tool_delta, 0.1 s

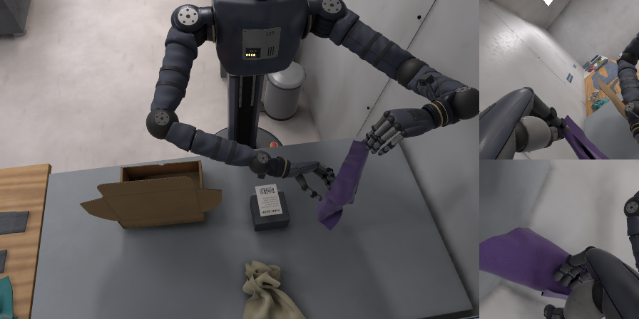R 286 973 442, 66 27 -71, 73 0 68, 36, tips 15 21 124, 21 72 125, 4 72 125, -13 73 121, -28 75 109. L 333 699 451, -57 79 -25, 78 61 15, 0, tips 11 -49 123, 22 -49 125, 2 -50 126, -12 -47 121, -28 -49 109. Base. Camera 1196, 2 87 49, 100 -3 0

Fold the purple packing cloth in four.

R498499507500500500500t500500500i500500500m500500500r500500500l500500500 L500500500t509468483i497520491m503511494r500500500l500500500 B500500500
